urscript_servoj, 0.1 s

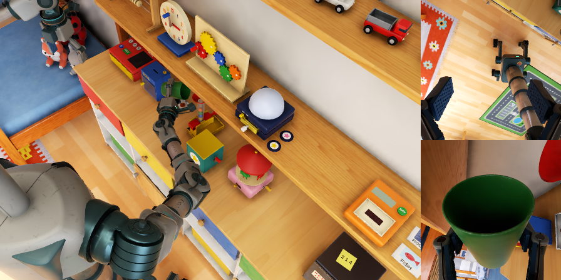R joints 50 5 -71 55 -56 -33 -1, 725 40 274, 96 27 -5, 5 -34 -94, 65. L joints 108 49 -83 95 104 -109 49, 479 268 561, 0 0 -100, 0 -100 0, 96. Torso joints 502. Base. Camera -153 -457 1365, 53 20 -82, 39 -92 2
servoj([0.8667, 0.0812, -1.2378, 0.9545, -0.9729, -0.5740, -0.0180]) # right
rq_move(84) # right
servoj([1.8840, 0.8499, -1.4441, 1.6499, 1.8153, -1.9065, 0.8560]) # left
rq_move(0) # left
set_torso([0.502])
set_base([0.000, 0.000, 0.0000])

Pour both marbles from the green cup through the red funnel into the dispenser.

servoj([0.8874, 0.0564, -1.2182, 0.8723, -1.0501, -0.5384, 0.1086]) # right
rq_move(108) # right
set_base([0.000, 0.000, 0.0002])
